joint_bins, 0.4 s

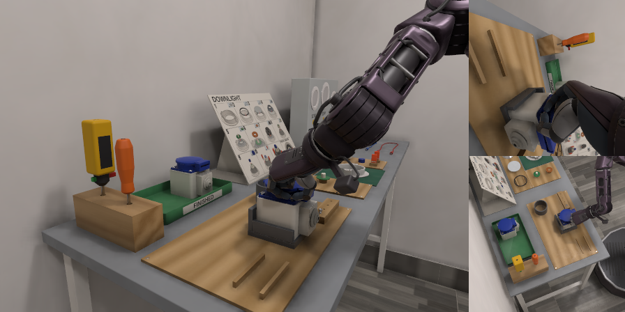R joints 119 12 -123 120 54 -71 74, 486 0 88, 31 -45 -84, 82 57 0, 0, tips 15 28 91, 16 45 92, 5 37 56, -9 35 49, -18 34 45. Torso joints 547. Base. Camera 131 372 283, 80 -56 -23, -57 -82 0

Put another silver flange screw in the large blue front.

125 140 131 126 131 142 124 0 128 128 128 128 128 128 128 128 128 128 128 128 128 128 128 128 128 128 128
